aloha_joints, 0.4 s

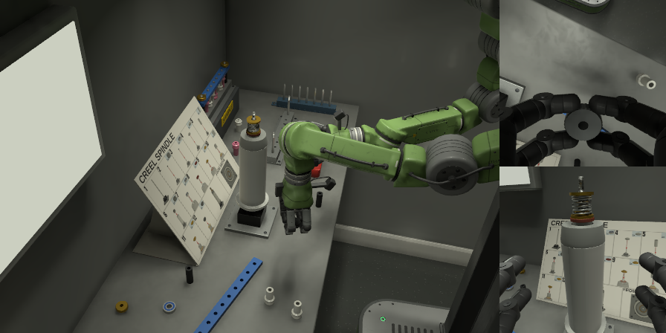R joints -30 -32 18 101 94 19 -12, 505 -36 1030, 97 23 -9, 23 -97 0, 110, tips 18 -63 147, 18 63 147, -18 63 147, -18 -63 147. L joints -4 -24 74 47 139 120 71, 473 171 937, 0 0 -100, -32 95 0, 6, tips 18 12 130, 18 -10 131, -18 -11 131, -18 12 130. Torso joints 833. Base. Camera 415 1080 1812, 14 -78 -61, -98 -19 1
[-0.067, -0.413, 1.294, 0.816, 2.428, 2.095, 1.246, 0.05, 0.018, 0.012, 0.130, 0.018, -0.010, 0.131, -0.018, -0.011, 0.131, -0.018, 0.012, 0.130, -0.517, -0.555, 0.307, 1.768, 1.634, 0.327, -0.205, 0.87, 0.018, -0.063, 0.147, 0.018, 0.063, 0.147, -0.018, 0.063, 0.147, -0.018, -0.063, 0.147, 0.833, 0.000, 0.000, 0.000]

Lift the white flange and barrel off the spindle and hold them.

[-0.070, -0.414, 1.296, 0.819, 2.424, 2.100, 1.249, 0.00, 0.018, 0.009, 0.128, 0.018, -0.002, 0.127, -0.018, -0.003, 0.127, -0.018, 0.003, 0.125, -0.517, -0.554, 0.308, 1.769, 1.641, 0.328, -0.212, 0.87, 0.018, -0.063, 0.146, 0.018, 0.063, 0.147, -0.018, 0.063, 0.147, -0.018, -0.063, 0.147, 0.829, 0.000, 0.000, 0.000]
